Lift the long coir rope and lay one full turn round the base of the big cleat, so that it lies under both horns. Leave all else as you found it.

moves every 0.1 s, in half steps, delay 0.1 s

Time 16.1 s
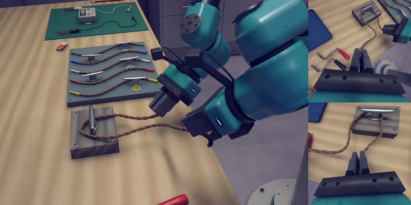C532 R497617422432564464451498587006 L514591372438567541555500583007

hold
hold
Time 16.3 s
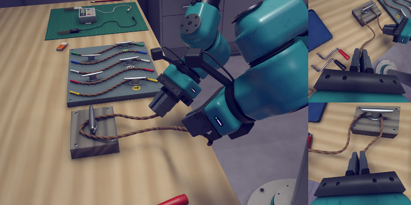C532 R497617422432564464451498587006 L514591372438567541555500583007

hold
hold
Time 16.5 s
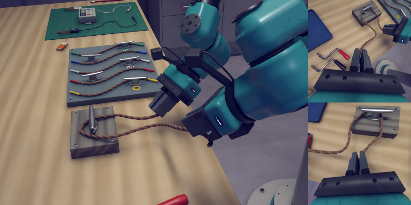C532 R497617422432564464451498587006 L514591372438567541555500583007

hold
hold
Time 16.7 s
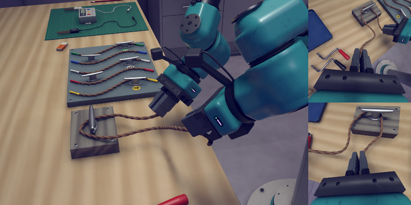C532 R497617422432564464451498587006 L514591372438567541555500583007

hold
hold
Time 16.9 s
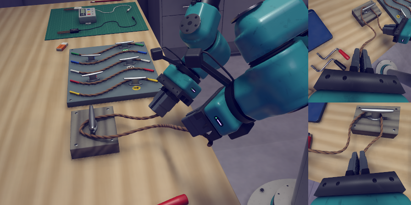C532 R497617422432564464451498587006 L514591372438567541555500583007

hold
hold
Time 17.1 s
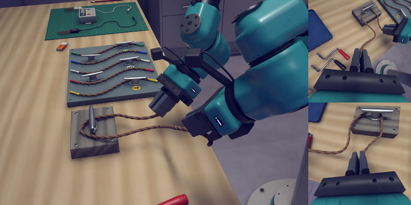C532 R497617422432564464451498587006 L514591372438567541555500583007

L525506508500502500500
R498498499 L550514519498504499500
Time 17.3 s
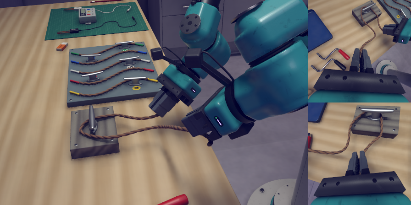C532 R497617422432564464451498587006 L515591372438567542556500583007

R498496496 L566520528498504499500
R498498496498498499500 L574526537500506500500
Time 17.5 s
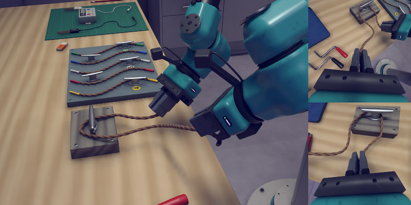C532 R496617421432564464451498587006 L521593375439567542557500582007

R498498496 L579530546500506500500
R497496495 L574534553501506498500
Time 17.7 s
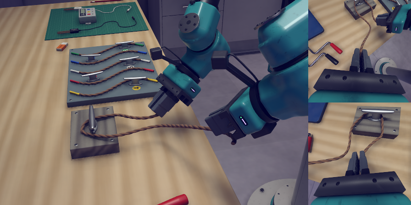C532 R496616421433564463451499587006 L530596379440567543558501581007

R498496493 L569536561501506498500
R498496493 L563540567498508499500
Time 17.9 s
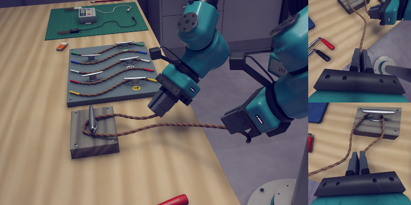C532 R496616420433564463451499587006 L538600386441567544560500580007

R495496493498498499500 L554542572498508499500
R495496490 L547542580501506498500
